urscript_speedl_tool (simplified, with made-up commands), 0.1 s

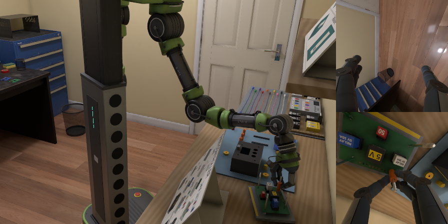R 447 708 948, 1 100 10, -40 -8 91, 2, tips 0 -10 146, 12 13 147, -12 4 145. L -416 853 2117, 18 74 65, -26 67 -69, 126, tips 0 75 145, 12 -74 147, -12 -74 147. Base. Camera 1620, 1 41 91, 100 -3 0

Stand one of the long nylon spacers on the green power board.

right: speedl(in_tool([0.000, 0.000, 0.000, 0.00, 0.00, 0.00]), a=5)
right: rq_move(251)
right: set_thumb([0.000, -0.021, 0.010])
right: set_index([0.000, 0.030, 0.010])
right: set_middle([0.000, 0.000, 0.000])
left: speedl(in_tool([0.000, 0.000, 0.000, 0.00, 0.00, 0.00]), a=5)
left: rq_move(0)
left: set_thumb([0.000, 0.000, 0.000])
left: set_index([0.000, 0.000, 0.000])
left: set_middle([0.000, 0.000, 0.000])
set_base([0.000, 0.000, 0.00])
